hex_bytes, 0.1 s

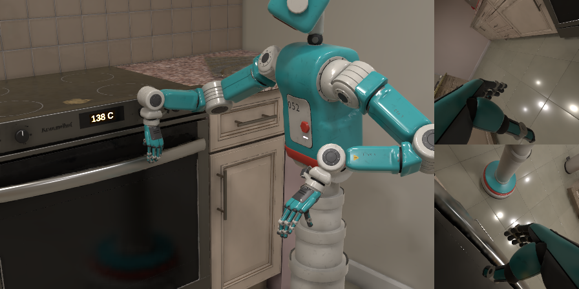R -194 516 1552, -42 79 45, 52 62 -59, 51, tips 10 1 82, 13 61 83, 2 61 83, -8 61 81, -18 62 71. L 162 538 1100, 0 100 0, 87 0 50, 63, tips 10 8 81, 14 -69 82, 3 -70 83, -8 -70 80, -19 -69 68. Camera 1314, 0 30 95, 100 1 0

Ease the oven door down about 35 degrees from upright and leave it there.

7FA8108837DC8047F5335800800800800800800800800800800800800800800800800800800800800800000800800800800800800800800800800800800800800800
